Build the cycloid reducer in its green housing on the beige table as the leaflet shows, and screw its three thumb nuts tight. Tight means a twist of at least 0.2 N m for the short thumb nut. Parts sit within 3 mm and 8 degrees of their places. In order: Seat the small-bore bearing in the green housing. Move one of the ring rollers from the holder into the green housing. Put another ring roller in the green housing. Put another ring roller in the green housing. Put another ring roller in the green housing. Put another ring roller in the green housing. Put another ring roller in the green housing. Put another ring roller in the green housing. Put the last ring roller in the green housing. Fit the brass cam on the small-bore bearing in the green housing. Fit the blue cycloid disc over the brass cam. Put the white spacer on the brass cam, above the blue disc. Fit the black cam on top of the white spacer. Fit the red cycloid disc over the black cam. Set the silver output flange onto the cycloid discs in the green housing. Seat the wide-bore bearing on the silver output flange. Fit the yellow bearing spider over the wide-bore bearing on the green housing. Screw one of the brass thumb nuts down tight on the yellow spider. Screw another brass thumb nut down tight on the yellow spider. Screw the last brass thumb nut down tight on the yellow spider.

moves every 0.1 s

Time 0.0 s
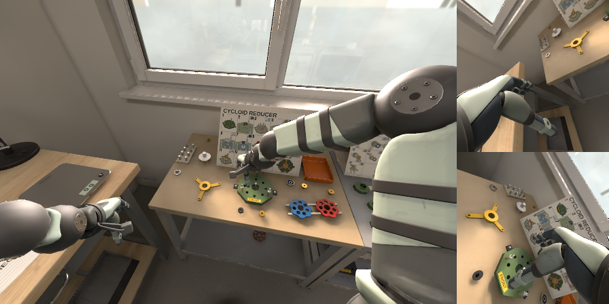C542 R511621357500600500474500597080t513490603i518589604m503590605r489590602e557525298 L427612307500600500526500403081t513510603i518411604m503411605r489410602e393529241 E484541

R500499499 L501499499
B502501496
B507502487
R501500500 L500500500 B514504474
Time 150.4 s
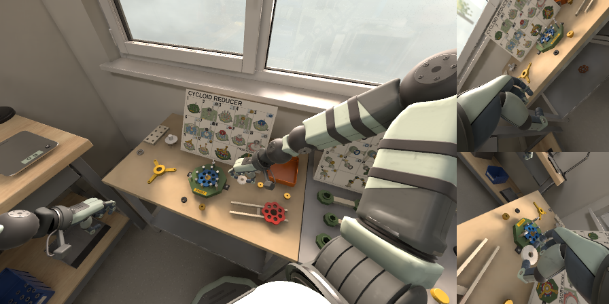C548 R507632336502600499406502535019t514517591i514559592m505538552r492536547e570529308 L404632302500600501463501407018t513482591i514439592m505464562r492466555e373569216 E476547

R450518507500484501500
R453520517500484501500
R458521525500485501500
R463521530500486500500
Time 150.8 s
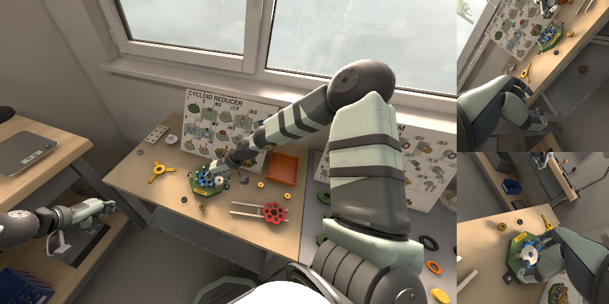C548 R487641342502600499401502513019t514517591i514559592m505538552r492536547e551538319 L404632302500600501463501407018t513482591i514439592m505464562r492466555e373569216 E476547

R470519530501488500500
R478515527501491501500
R486512521500495501500
R493509513
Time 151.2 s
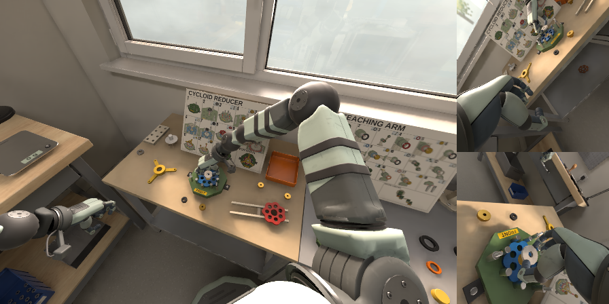C548 R476648353502600499400502499019t514517591i514559592m505538552r492536547e540549325 L404632302500600501463501407018t513482591i514439592m505464562r492466555e373569215 E476547

R497506506
hold
R501500499501500500500
hold
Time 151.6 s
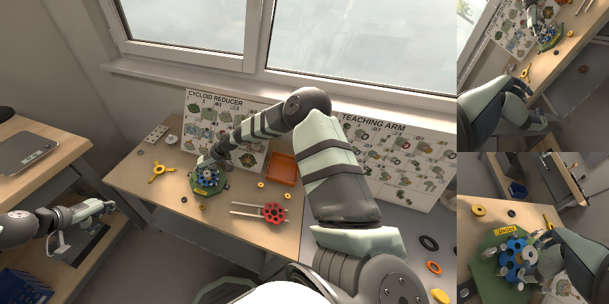C548 R475650355502600499400502499019t514517591i514559592m505538552r492536547e538551326 L404632302500600501463501407018t513482591i514439592m505464562r492466555e373569215 E476547

hold
R501499500
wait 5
R502500500
hold
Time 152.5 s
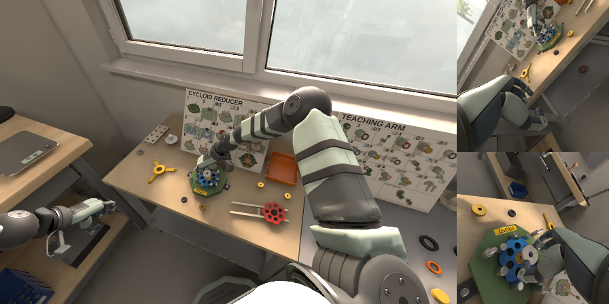C548 R475650355502600500400502499019t514517591i514559592m505538552r492536547e538551326 L404632302500600501463501407018t513482591i514439592m505464562r492466555e373569215 E476547

hold
hold
R500500500499500499500
R499503500497500496500
R499505501495500494500
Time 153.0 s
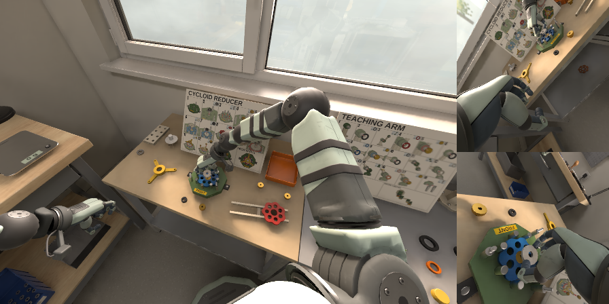C548 R475651356504600498400504499019t514517591i514559592m505538552r492536547e537552326 L404632302500600501463501407018t513482591i514439592m505464562r492466555e373569215 E476547

R499504501
R500502500
R501502499500500500500
R502502499
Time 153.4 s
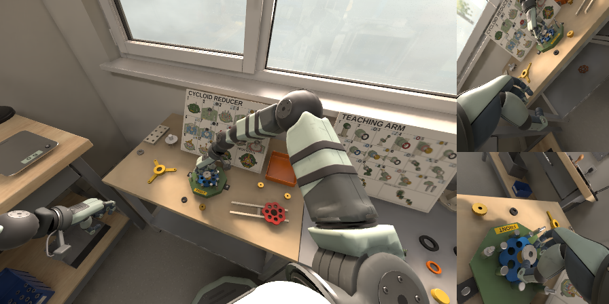C548 R475652356508600494400508499019t514517591i514559592m505538552r492536547e535554326 L404632302500600501463501407018t513482591i514439592m505464562r492466555e373569215 E476547

R501503500
R501504500
R501504500
R501504500
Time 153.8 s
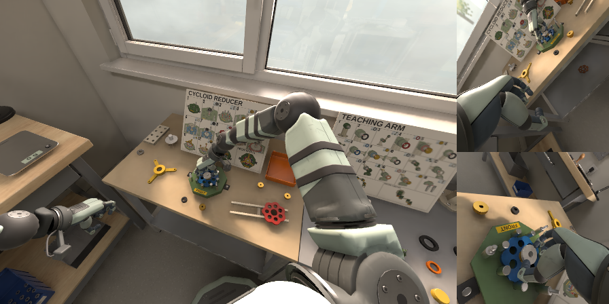C548 R475654356508600494400508499019t514517591i514559592m505538552r492536547e535555326 L404632302500600501463501407018t513482591i514439592m505464562r492466555e373569215 E476547

R501504500
R501504500
R501504500
R501504500
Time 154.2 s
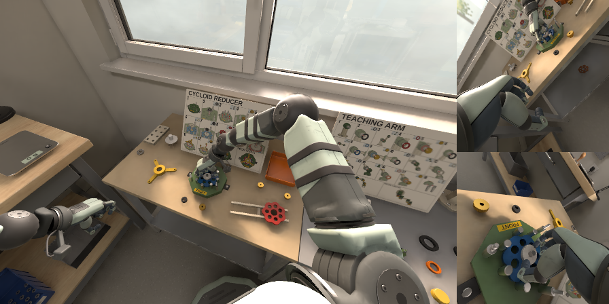C548 R475655356508600494400508499019t514517591i514559592m505538552r492536547e534556327 L404632302500600501463501407018t513482591i514439592m505464562r492466555e373569216 E476547

R501503500
hold
R501499499
hold
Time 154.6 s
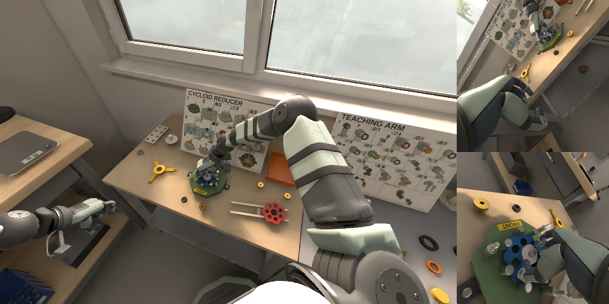C548 R475656356508600495400508499019t514517591i514559592m505538552r492536547e534557327 L404632302500600501463501407018t513482591i514439592m505464562r492466555e373569216 E476547

hold
hold
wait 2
R501500500t500504499i500496499
Rt500501500i500499500
